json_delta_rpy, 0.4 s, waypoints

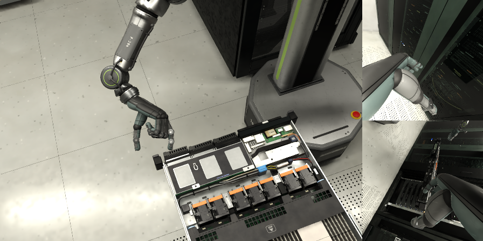R 255 -825 749, 77 -28 -57, 34 94 0, 58, tips 18 4 148, 17 108 149, 7 52 88, -11 48 78, -25 46 71. L 646 314 882, 69 -41 -60, -42 -90 14, 114, tips 18 13 147, 25 -124 148, 5 -124 149, -15 -125 145, -33 -123 122. Camera 780 -861 1741, -50 13 -86, 32 94 -5

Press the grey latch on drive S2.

{"right": {"position": {"x": 2.4, "y": -36.9, "z": -0.5}, "rotation": {"roll": 0.0, "pitch": 0.1, "yaw": -0.1}, "index": {"index_x": 0.7, "index_y": -0.2, "index_z": 0.8}, "middle": {"middle_x": 0.0, "middle_y": -0.4, "middle_z": -0.5}, "ring": {"ring_x": -0.1, "ring_y": -0.1, "ring_z": -0.4}, "little": {"little_x": 0.2, "little_y": 0.0, "little_z": 0.1}}, "left": {"position": {"x": 0.3, "y": -1.0, "z": 0.0}}}
